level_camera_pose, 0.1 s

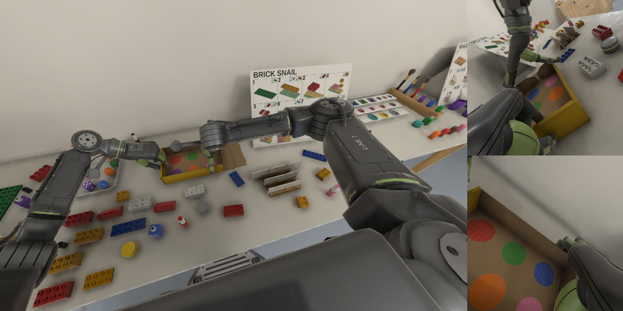R -99 487 388, -1 100 -3, -27 2 96, 96, tips 15 -37 106, 21 129 107, 4 130 108, -13 131 105, -31 124 85. L -269 489 339, 27 96 8, -92 28 -26, 0, tips 16 -39 123, 16 -56 125, 7 -45 63, -10 -43 56, -22 -42 51. Base. Head -15 51. Camera 515, 0 78 63, 100 0 0
R475622347499600497473502596096t500500500i500500500m500500500r500500500l500500500 L433622335527596508408528474000t500500500i500500500m500500500r500500500l500500500 B500500500 E500500

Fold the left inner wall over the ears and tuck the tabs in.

R476626347499600502473498596096t500513509i501495504m501500500l500500498 L433624335527596508408528474000t501488495i502511496
